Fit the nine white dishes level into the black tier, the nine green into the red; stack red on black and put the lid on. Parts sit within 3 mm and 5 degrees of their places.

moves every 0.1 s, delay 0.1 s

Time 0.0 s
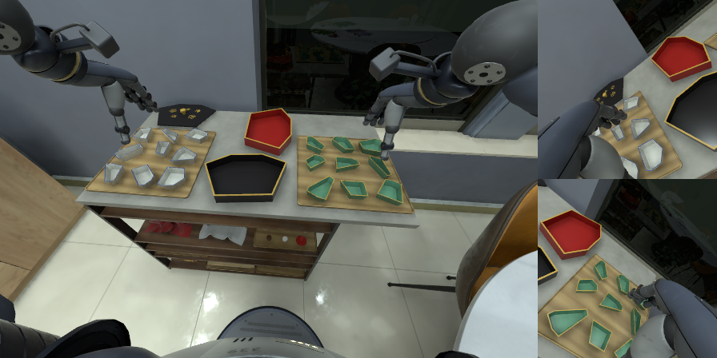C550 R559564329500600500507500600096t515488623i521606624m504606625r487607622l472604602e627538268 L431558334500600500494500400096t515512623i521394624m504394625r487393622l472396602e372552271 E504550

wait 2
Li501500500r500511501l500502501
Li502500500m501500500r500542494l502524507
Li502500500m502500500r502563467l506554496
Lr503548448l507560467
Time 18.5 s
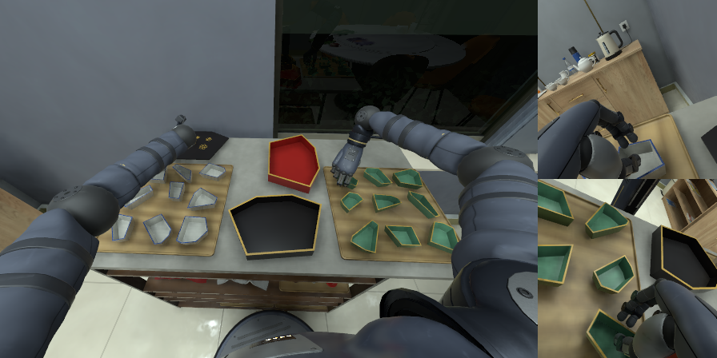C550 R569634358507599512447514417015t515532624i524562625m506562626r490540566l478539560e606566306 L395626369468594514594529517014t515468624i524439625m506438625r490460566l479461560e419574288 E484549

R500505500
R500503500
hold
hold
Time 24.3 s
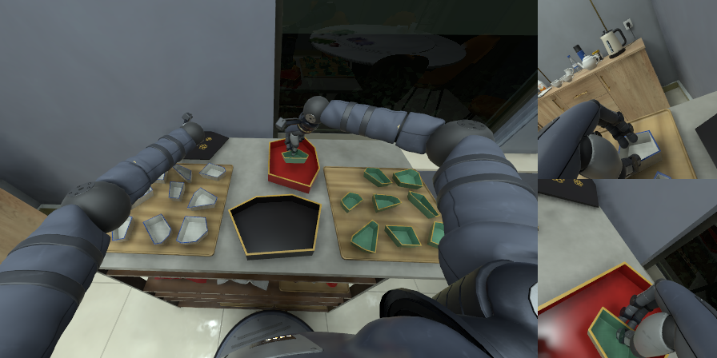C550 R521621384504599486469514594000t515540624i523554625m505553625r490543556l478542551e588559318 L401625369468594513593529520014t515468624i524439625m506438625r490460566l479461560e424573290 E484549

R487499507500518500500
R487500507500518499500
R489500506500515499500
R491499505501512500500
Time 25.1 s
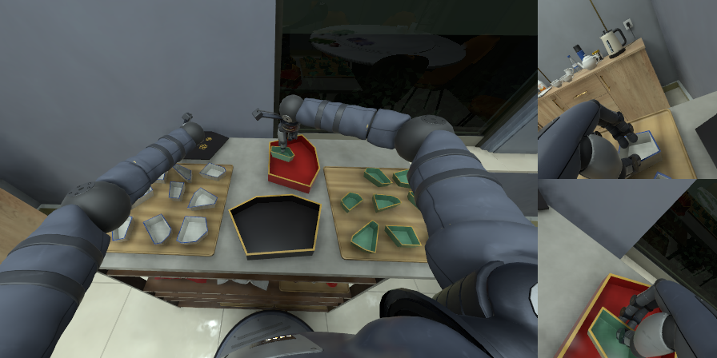C550 R514621388499599486504514599000t515540624i523554625m505553625r490543556l478542551e578560322 L401625369468594513593529520014t515468624i524439625m506438625r490460566l479461560e424573290 E484549

hold
Re500508499
Re499519498
R500500500e498527496
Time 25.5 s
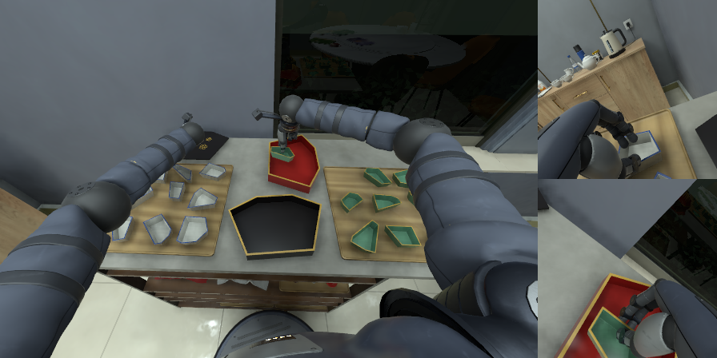C550 R513621388499599486504514599000t515540624i523554625m505553625r490543556l478542551e578564322 L401625369468594513593529520014t515468624i524439625m506438625r490460566l479461560e425573290 E484549

Re496527496
Re496525495
Re494525495
Re492526494
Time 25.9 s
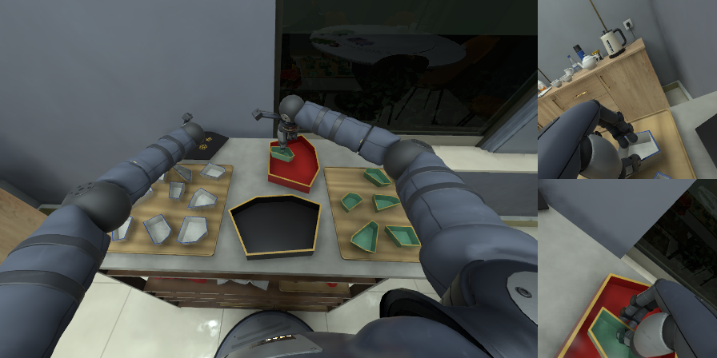C550 R513621388499599486504514599000t515540624i523554625m505553625r490543556l478542551e576575319 L401625369468594513593529520014t515468624i524439625m506438625r490460566l479461560e425573290 E484549

Re490525494
Re489524493
Re486524493
Re484523493
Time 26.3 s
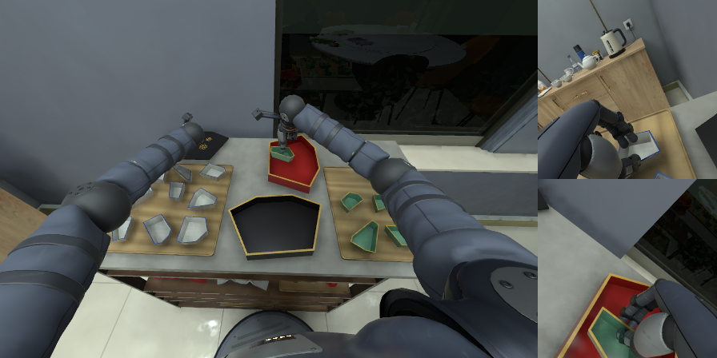C550 R513621388499599486504514599000t515540624i523554625m505553625r490543556l478542551e571586316 L401625369468594513593529520014t515468624i524439625m506438625r490460566l479461560e425573290 E484549

Re483522492
Re481521492
Re480520491
Re481516492
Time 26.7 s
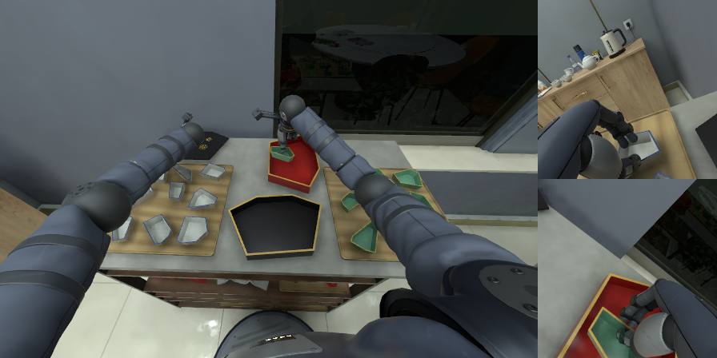C550 R513621388499599486504514599000t515540624i523554625m505553625r490543556l478542551e563596313 L401625369468594513593529520014t515468624i524439625m506438625r490460566l479461560e425573290 E484549

hold
hold
hold
R500506500501496500500 L501504500
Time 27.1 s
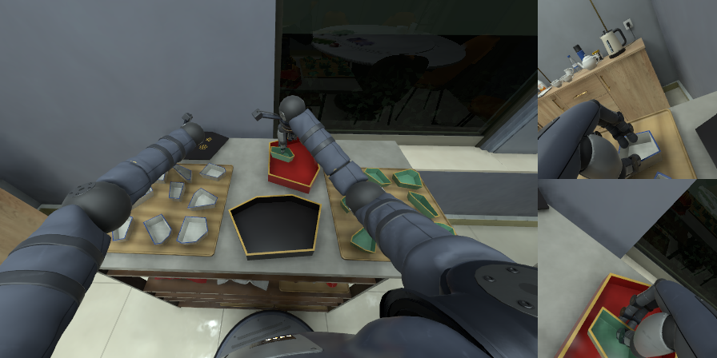C550 R513622388499599486504514599000t515540624i523554625m505553625r490543556l478542551e560598312 L401625369468594513593529520014t515468624i524439625m506438625r490460566l479461560e425573290 E484549

R499512499501493501500 L500508499
R499517499 L500511499
R500518500 L500513500
R500518500 L501513500
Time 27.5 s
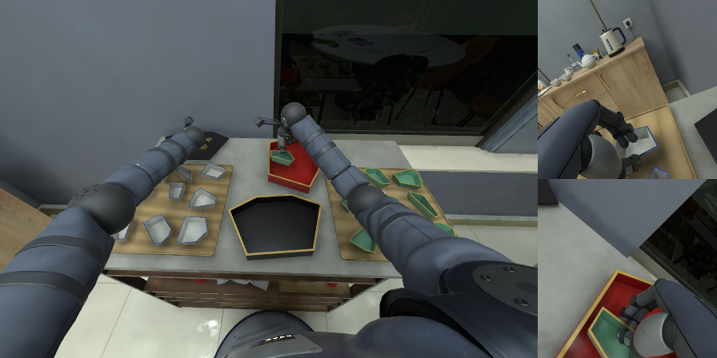C550 R513628388499599487498513599000t515540624i523554625m505553625r490543556l478542551e562601309 L401630369468594513593529520014t515468624i524439625m506438625r490460566l479461560e427576290 E484549

R500514500 L500512500
R499510499 L500510500
R499508499 L500508500
R499506500 L500506500
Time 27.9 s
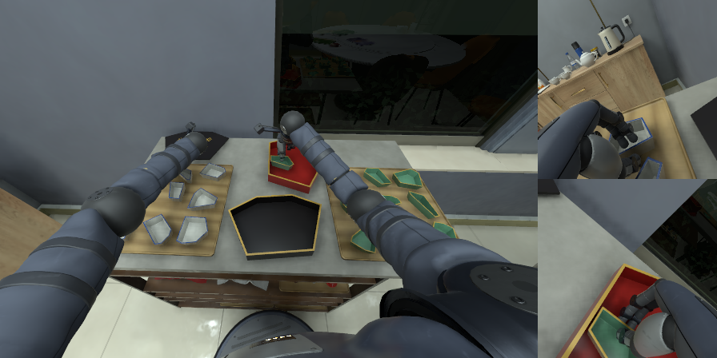C550 R513634388499599487498513599000t515540624i523554625m505553625r490543556l478542551e562602308 L401634369468594513593529520014t515468624i524439625m506438625r490460566l479461560e430577290 E484549

R499503500 L500504500
R500501500
hold
Rt500510497i499495498m500495498 Lt500497500i500503500m500504500
Rt500503499i500498499m500498499 Lt500496501i500504501m500505500
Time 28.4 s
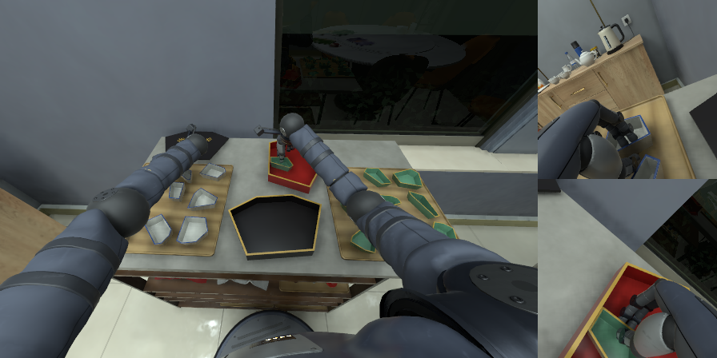C550 R513634388499599487498513599000t515540624i523554625m505553625r490543556l478542551e561603308 L401635369468594513593529520014t515468624i524439625m506438625r490460566l479461560e431578290 E484549

Rt500499500i500501500m500501500 Lt500496500i500504500m500505499
Rt500498500i500502500m500502500 Lt500496500i500506500m500505500
Rt500497500i500504500m500503500 Lt500495500i500506500m500505500
Rt500496500i500504500m500504500 Li500506500m500505500
